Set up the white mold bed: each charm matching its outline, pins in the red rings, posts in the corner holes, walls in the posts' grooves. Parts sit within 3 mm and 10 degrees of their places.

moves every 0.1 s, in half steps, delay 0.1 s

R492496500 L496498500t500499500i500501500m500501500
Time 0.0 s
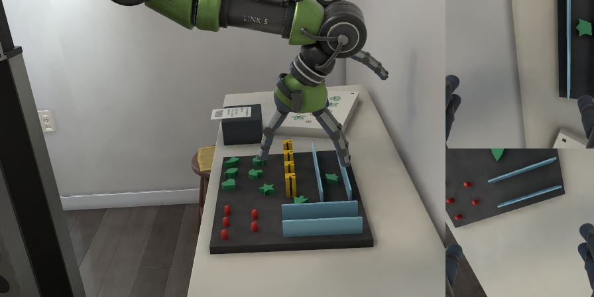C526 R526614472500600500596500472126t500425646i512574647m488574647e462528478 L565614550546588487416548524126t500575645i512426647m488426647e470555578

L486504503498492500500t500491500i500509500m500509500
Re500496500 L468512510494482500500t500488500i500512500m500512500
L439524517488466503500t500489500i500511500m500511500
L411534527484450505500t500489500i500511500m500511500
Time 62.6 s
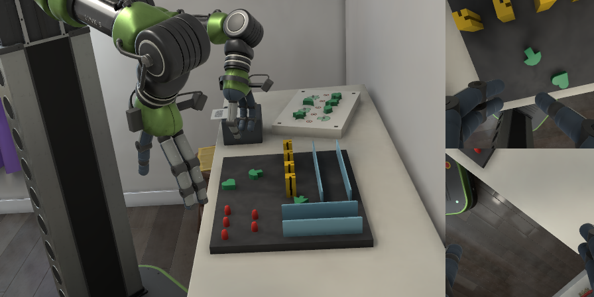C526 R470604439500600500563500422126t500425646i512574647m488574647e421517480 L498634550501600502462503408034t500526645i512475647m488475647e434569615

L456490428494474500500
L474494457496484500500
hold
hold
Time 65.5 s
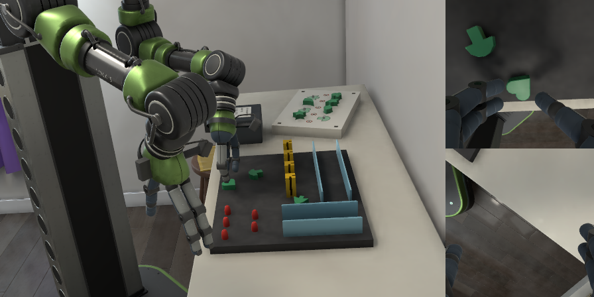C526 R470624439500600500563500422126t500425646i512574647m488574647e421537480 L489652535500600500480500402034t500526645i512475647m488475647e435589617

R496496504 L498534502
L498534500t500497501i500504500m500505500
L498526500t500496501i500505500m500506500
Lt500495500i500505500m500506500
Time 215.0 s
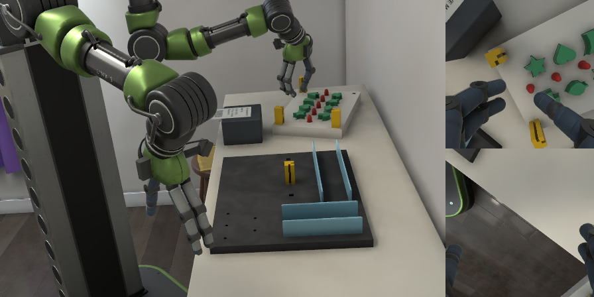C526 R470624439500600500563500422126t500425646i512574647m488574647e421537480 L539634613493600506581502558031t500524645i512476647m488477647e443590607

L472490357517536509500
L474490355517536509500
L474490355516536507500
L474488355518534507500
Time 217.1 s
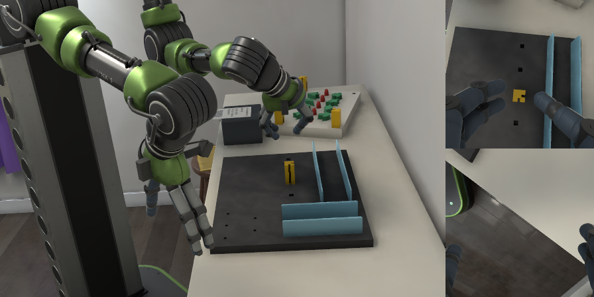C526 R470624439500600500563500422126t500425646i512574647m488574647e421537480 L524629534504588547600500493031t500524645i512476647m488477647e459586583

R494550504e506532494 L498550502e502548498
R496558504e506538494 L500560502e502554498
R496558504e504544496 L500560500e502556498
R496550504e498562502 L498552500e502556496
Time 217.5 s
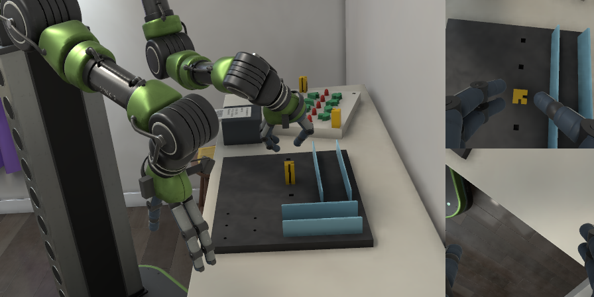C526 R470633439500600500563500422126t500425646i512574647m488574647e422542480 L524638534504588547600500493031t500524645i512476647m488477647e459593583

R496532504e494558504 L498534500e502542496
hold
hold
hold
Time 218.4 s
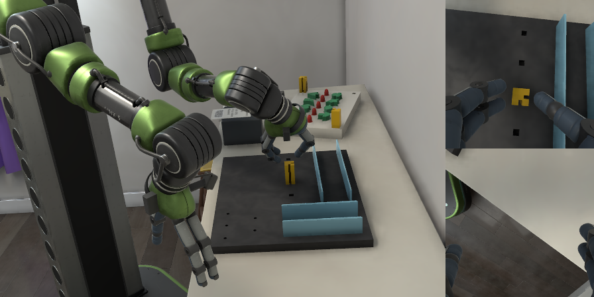C526 R470639439500600500563500422126t500425646i512574647m488574647e421552480 L524644534504588547600500493031t500524645i512476647m488477647e459601583

L498532502
L498536500
L498536500
L498534500t500496500i500504500m500505500
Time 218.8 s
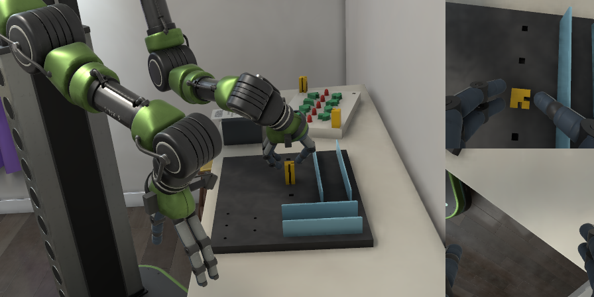C526 R470639439500600500563500422126t500425646i512574647m488574647e421552480 L524649534503588547600500494031t500524645i512476647m488477647e459601583

L500524500t500490500i500511500m500506500
L498514502i500505500m500506500
Lt500495500i500506500m500506500
Lt500496498i500504498m500504498
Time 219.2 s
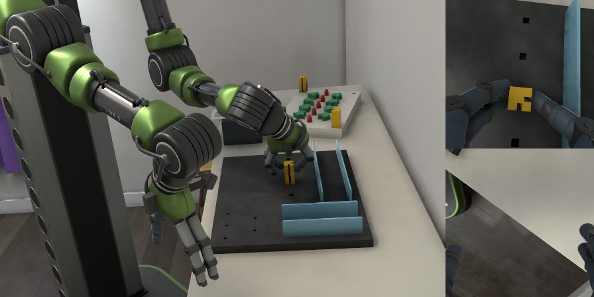C526 R470639439500600500563500422126t500425646i512574647m488574647e421552480 L525653534503588547600500494019t500518646i512482647m488482647e459601583

Lt500486493i500512495m500512495
Lt500477488i500518492m500518492
Lt500475488i500520492m500519492
hold
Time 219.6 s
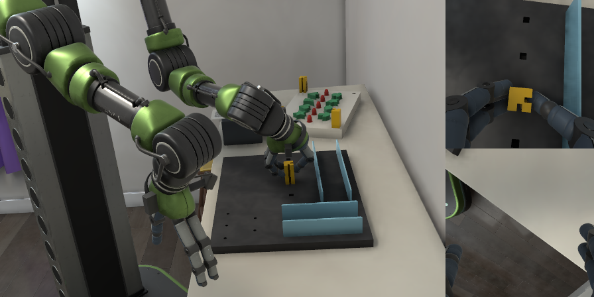C526 R470639439500600500563500422126t500425646i512574647m488574647e421552480 L524654534503588546600500494016t500517644i512483646m488483646e459601583

L498492500t500477489
L498482500m500520492
L500472500
L500466502
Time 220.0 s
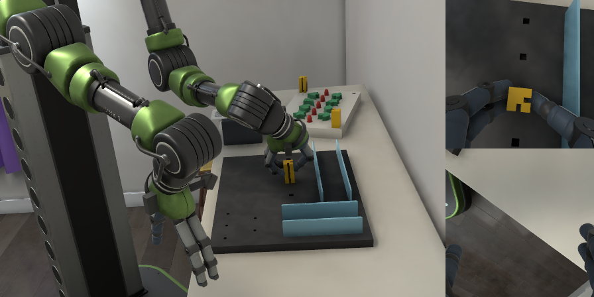C526 R470639439500600500563500422126t500425646i512574647m488574647e421552480 L524652534503588546600500494015t500516644i512483646m488483646e459601583

L498474502
L498484502
hold
hold
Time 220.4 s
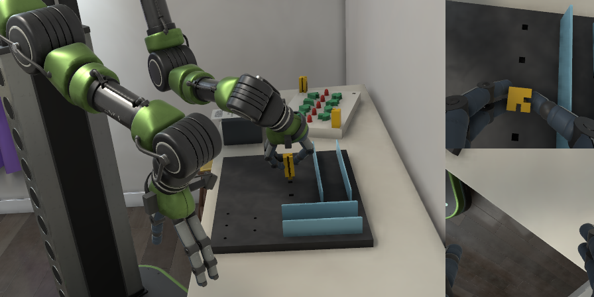C526 R470639439500600500563500422126t500425646i512574647m488574647e421552480 L524648534503589546600500494015t500516644i512483646m488484646e459601583

hold
L500486504500490500500
L505472510500476500500
L514456527498456498500
L523450545494440496500
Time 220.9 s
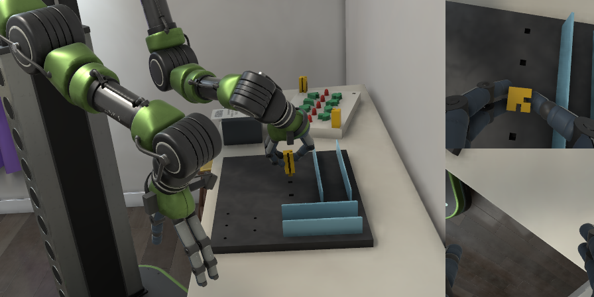C526 R470639439500600500563500422126t500425646i512574647m488574647e421552480 L525646535499589546600500502015t500516644i512483646m488484646e460600582

L530456562485432487500
L532464570477432477500
L530474572470436470500
L528478571466440464500
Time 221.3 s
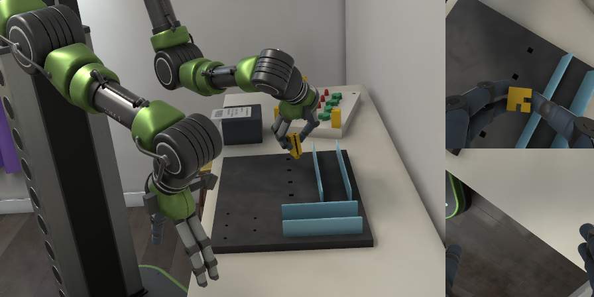C526 R470639439500600500563500422126t500425646i512574647m488574647e421552480 L530639545491593535592494539015t500516644i512483646m488484646e464600583

L526484571462442460500
L528488571462442460500
L530490574460440464500
L532490578460436472500
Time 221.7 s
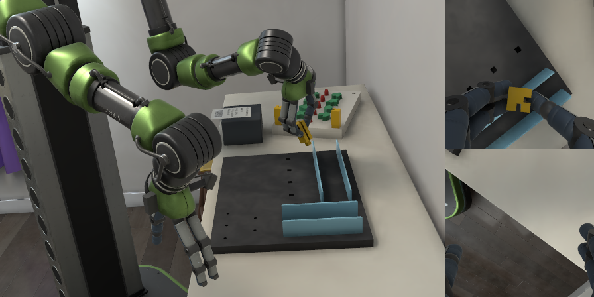C526 R470639439500600500563500422126t500425646i512574647m488574647e421552480 L535637556504599512570489570015t500516644i512483646m488484646e459603593

L535492584461434478500
L537492588461432484500
L539492592461432486500t500478489i500521491
L539492592459430490500
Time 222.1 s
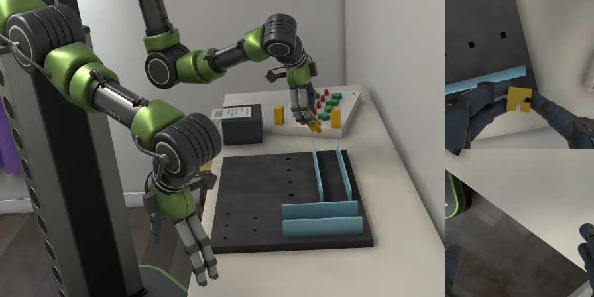C526 R470639439500600500563500422126t500425646i512574647m488574647e421552480 L542636569516598492538502593015t500516644i512484646m488484646e456604600

L539492594460432492500
L541492594458432492500
L541492596458432494500
L541492596456432496500
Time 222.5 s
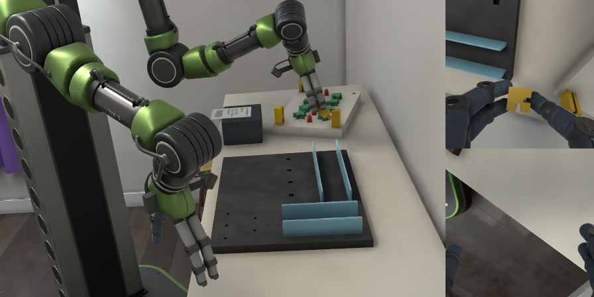C526 R470639439500600500563500422126t500425646i512574647m488574647e421552480 L550634584526593476499525597015t500516644i512484646m488484646e456604603

L541492596456432498500
L541492596456432498500
L541490596456434496500
L541492596454434497500
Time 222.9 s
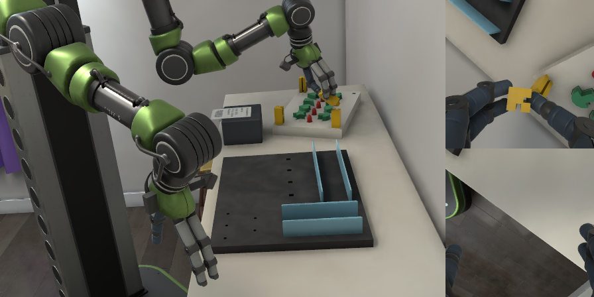C526 R470639439500600500563500422126t500425646i512574647m488574647e421552480 L558633600539585466464549579015t500516644i512484646m488484646e460604606

L539492596454434497500
L539492596452434497500
L539492594452436497500
L541492594452436497500
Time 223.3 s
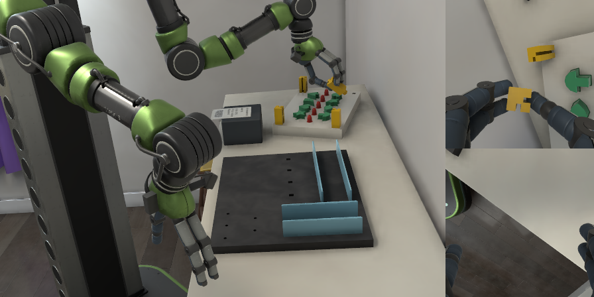C526 R470639439500600500563500422126t500425646i512574647m488574647e421552480 L566632616555574461440567544015t500516644i512484646m488484646e464603611

L539492592452436497500
L539492592452436497500
L539492590452436499500
L539492590452436501500
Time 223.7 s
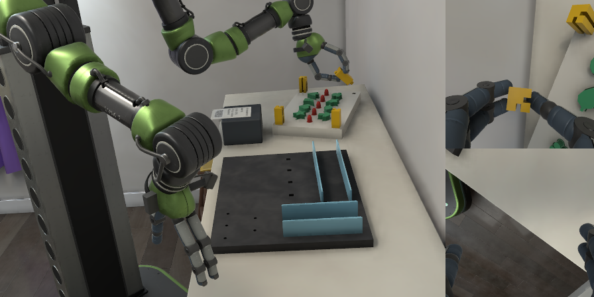C526 R470639439500600500563500422126t500425646i512574647m488574647e421552480 L574631632570563465433574499015t500516644i512484646m488484646e468601617

L539494588452436507500
L539494584453436513500
L537498580453436521500
L534502576455438527500
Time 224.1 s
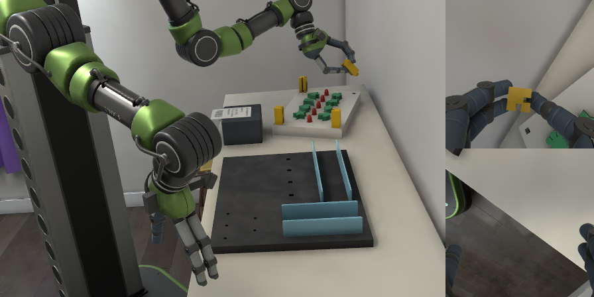C526 R470639439500600500563500422126t500425646i512574647m488574647e421552480 L581630646578558476438564455015t500516644i512484646m488484646e474599624

L532506568458442534500
L530510562460444540500
L527518551463448548500
L520526541467454554500
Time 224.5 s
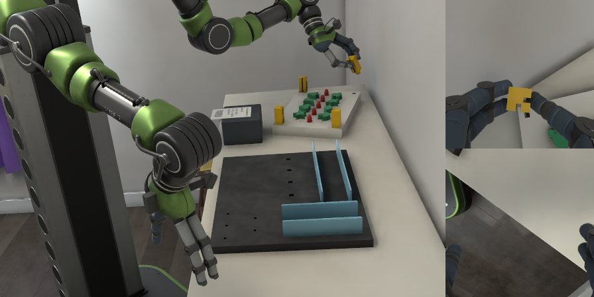C526 R470639439500600500563500422126t500425646i512574647m488574647e421552480 L587632658571569486449537422015t500516644i512484646m488484646e482593632

L514540529471460556500
L509552518477468549500
L502556508484478535500
L498552502
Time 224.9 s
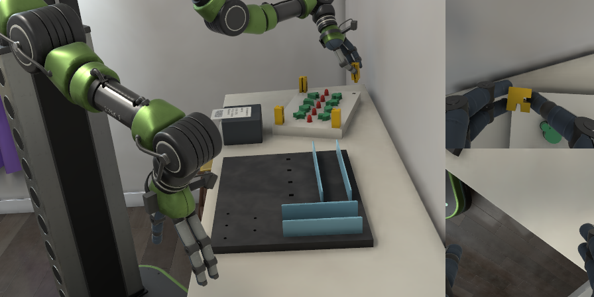C526 R470639439500600500563500422126t500425646i512574647m488574647e421552480 L590640663550586487461509408015t500516644i512484646m488484646e495584639

L496534500t500479490m500520491
L496518498
hold
hold
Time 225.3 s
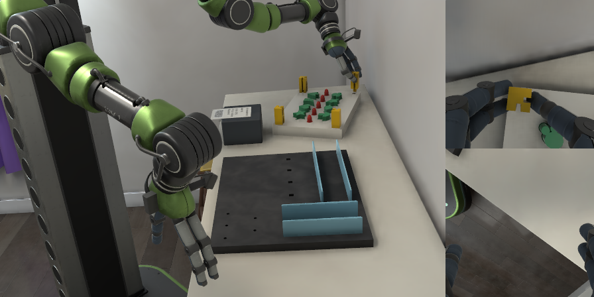C526 R470639439500600500563500422126t500425646i512574647m488574647e421552480 L590646663546588487464505407015t500516644i512484646m488484646e498580641

L498496500500500500500
hold
L496496502
L492498502502500500500
L492502502
L494506500
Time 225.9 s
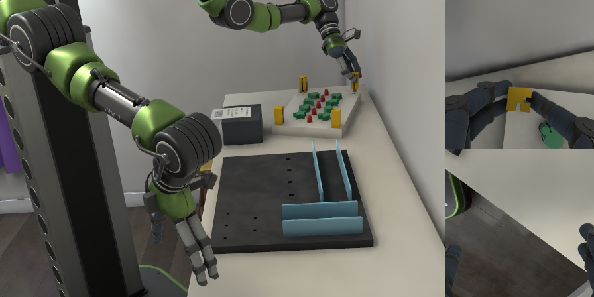C526 R470639439500600500563500422126t500425646i512574647m488574647e421552480 L589646663545588487464505407015t500516644i512484646m488484646e498580641

L496508500
L496510500
L496510500
L496510500
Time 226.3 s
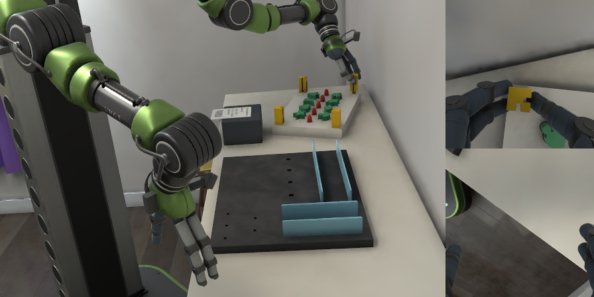C526 R470639439500600500563500422126t500425646i512574647m488574647e421552480 L589648663545588488464506407015t500516644i512484646m488484646e498580641

L498512500
L498510500
L498508500
hold
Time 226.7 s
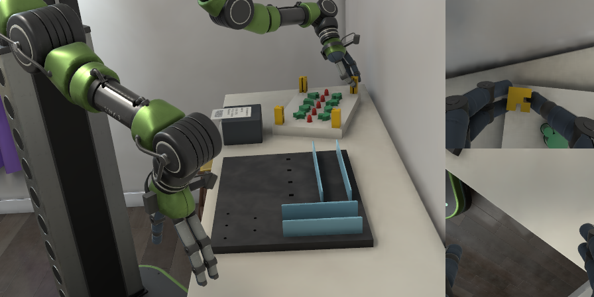C526 R470639439500600500563500422126t500425646i512574647m488574647e421552480 L589650663545588488464505407015t500516644i512484646m488484646e498580642

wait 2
Lt500484493i500517493m500515494
L498498500t500494498i500506498m500505498
L498496500t500501500i500499500m500499500
Lt500502500i500498500m500498500
L498496500t500503500i500497500m500497500
L498492500t500503500i500497500m500497500
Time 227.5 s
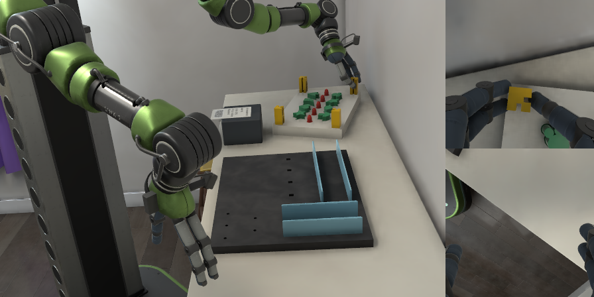C526 R470639439500600500563500422126t500425646i512574647m488574647e421552480 L589651663545588488464506407019t500518644i512482647m488482646e499580642

L496474500
L496452496i500497500m500497500
L489430477500498502500t500501501
L481420449500496504500t500502501
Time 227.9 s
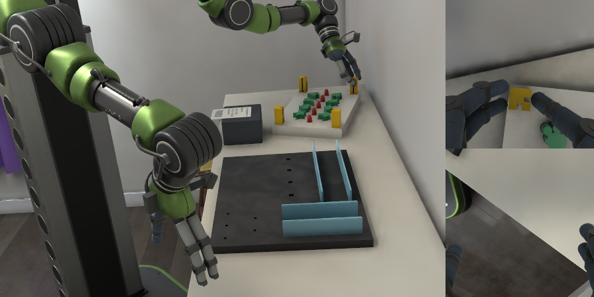C526 R470639439500600500563500422126t500425646i512574647m488574647e421552480 L589647663545588488464506407025t500521644i512479647m488479646e498581641

L469436408502494508500
L459462372503494510500t500497500i500504500m500504500
L453486348503492512500t500496500i500505500
L449498341501492512500t500496500i500505500m500505500
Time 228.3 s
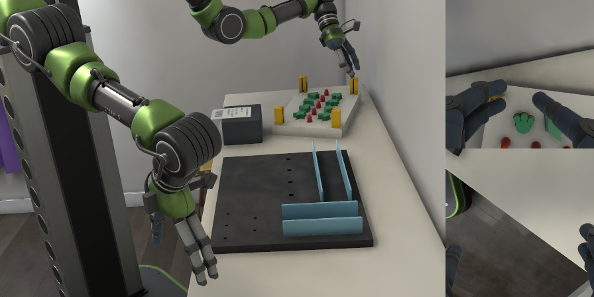C526 R470639439500600500563500422126t500425646i512574647m488574647e421552480 L585637651542590490467506406027t500522645i512478647m488478646e491589632

L449502341501492512500i500501500m500501500
L449504341501492512500t500494498i500505498m500505498
L449506341501492512500t500498500i500502500m500502500
L449506339501492512500t500493497i500506498m500506498
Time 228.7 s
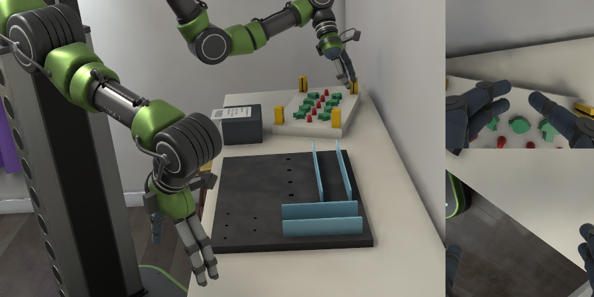C526 R470639439500600500563500422126t500425646i512574647m488574647e421552480 L577637624536593494471505404018t500518645i512483646m488483646e480597618

L449506339501492514500t500485494i500512496m500512496
L449506339501492514500t500498500i500502500m500501500
L449506341501492512500t500493498i500506499m500506499
L449506341499492512500t500510504i500493503m500493503
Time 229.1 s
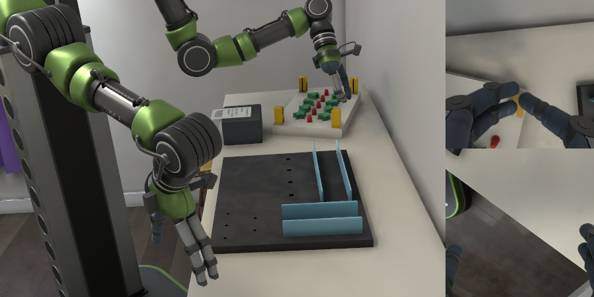C526 R470639439500600500563500422126t500425646i512574647m488574647e421552480 L568638597529596497476504403000t500507641i512491644m488491643e472601609

L449504341499492512500
L449506341499492512500m500494502
L449506341499492512500
L449506341499492512500
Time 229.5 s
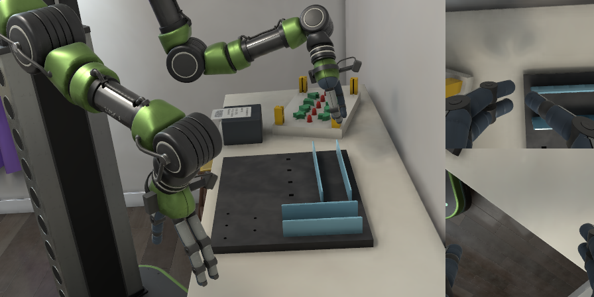C526 R470639439500600500563500422126t500425646i512574647m488574647e421552480 L561640573523597499480503402011t500515644i512486646m488486646e467602603

L449504341499492514500
L449504341499492514500
L449506341499492512500
L451506340499492512500
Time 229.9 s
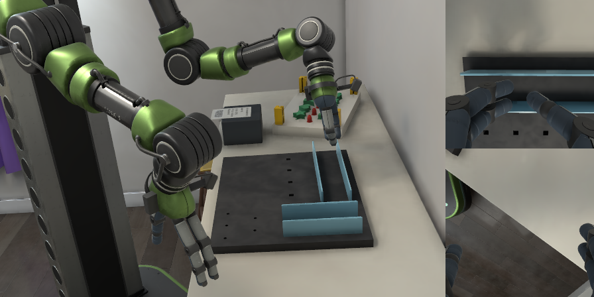C526 R470639439500600500563500422126t500425646i512574647m488574647e421552480 L551641543514599500485502401015t500517645i512485647m488485646e469601596

L449506341499492512500
L451508342499492512500
L452514350497492512500
L456518366497494510500
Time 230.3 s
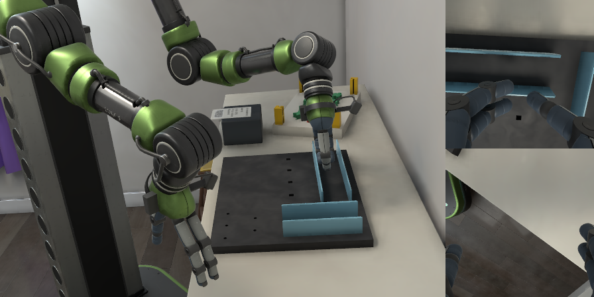C526 R470639439500600500563500422126t500425646i512574647m488574647e421552480 L543643516507600501490502401015t500517645i512485647m488485646e473598585

L466524398498494508500
L478528431498496506500
L488522465
hold
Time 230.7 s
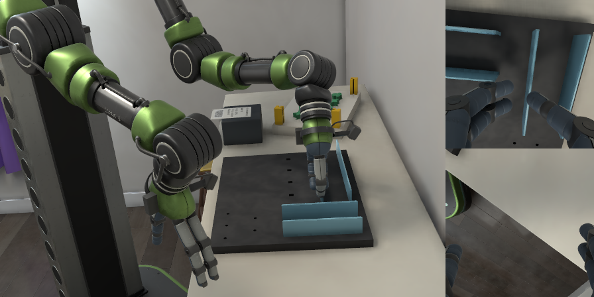C526 R470639439500600500563500422126t500425646i512574647m488574647e421552480 L536647496501600501493501400015t500517645i512485647m488485646e476594575

hold
L498498500
hold
hold
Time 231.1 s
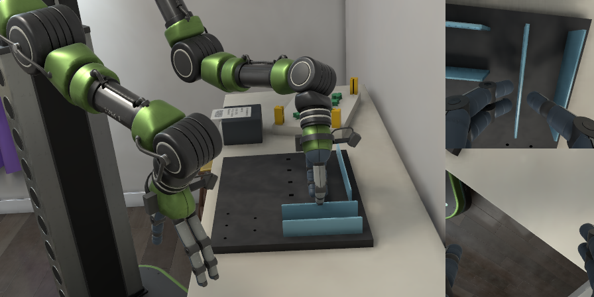C526 R470639439500600500563500422126t500425646i512574647m488574647e421552480 L536649494500600500493500400015t500517645i512485647m488485646e476593574

L498512502
L500526502
L500536502
L498536502t500497500i500504500m500504500
L498526502t500496500i500505500
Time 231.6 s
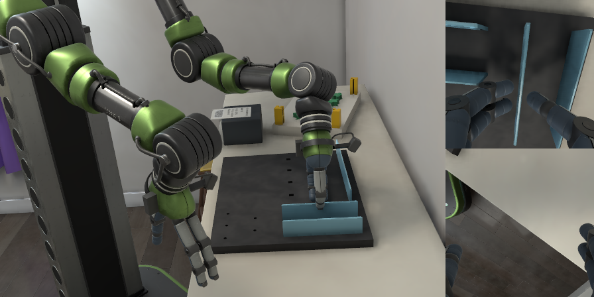C526 R470639439500600500563500422126t500425646i512574647m488574647e421552480 L536652494500600500493500400015t500517645i512485647m488485646e476593574

L498514502i500505500m500505500
Lt500496500i500505500m500505500
L498500500t500496500i500505500m500505500
Lt500496500i500505500m500505500
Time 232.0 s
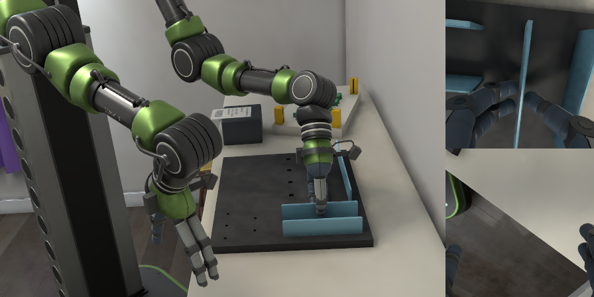C526 R470639439500600500563500422126t500425646i512574647m488574647e421552480 L536656494500600500493500400006t500512645i512490647m488490647e476593574

Lt500498501i500505500m500505500
Lt500492496i500507497m500506497
L498498502t500482490i500513493m500513493
L498492502t500475485i500519489m500518490
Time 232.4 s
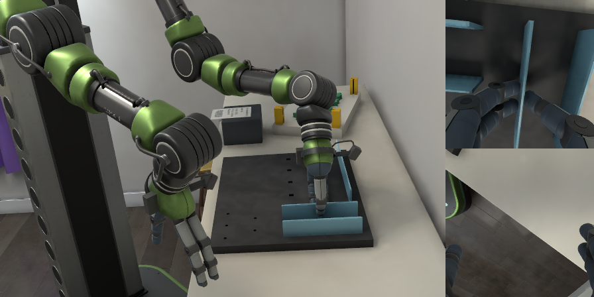C526 R470639439500600500563500422126t500425646i512574647m488574647e421552480 L536656494500600500493500400000t500511646i512493647m488493647e477593574

L498482502t500477486m500518490
L498468500i500520490m500519490
L498462500t500478487
L498470500
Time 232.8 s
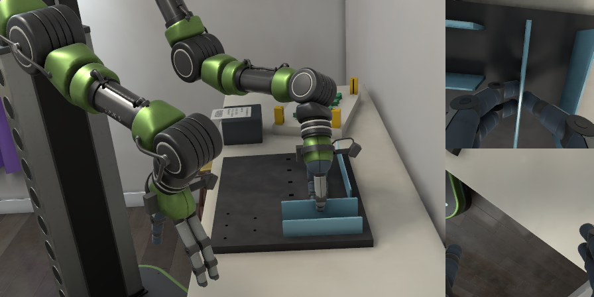C526 R470639439500600500563500422126t500425646i512574647m488574647e421552480 L536654494500600500494500400000t500508644i512493646m488493646e476593574

hold
hold
L498496502
hold
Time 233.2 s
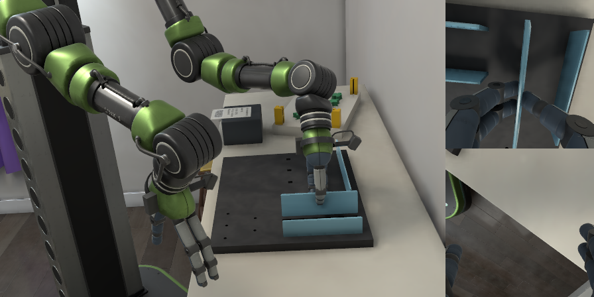C526 R470639439500600500563500422126t500425646i512574647m488574647e421552480 L536650494500600500493500400000t500508644i512493646m488493646e476593574

hold
L498478502
L498456502
L498428506500504500500
L501410518500514500500
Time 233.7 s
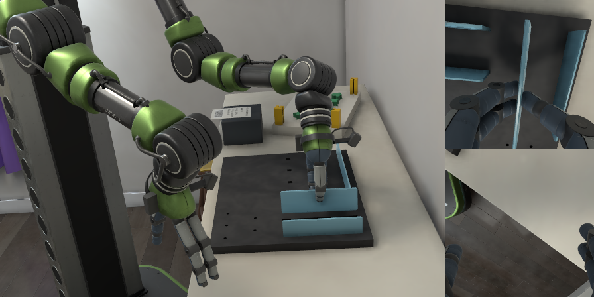C526 R470639439500600500563500422126t500425646i512574647m488574647e421552480 L536647494500600500493500400000t500508644i512493646m488493646e476593574

L507418554498534496500
L515440593496554492500
L516466615487562479500
L516482615480562465500
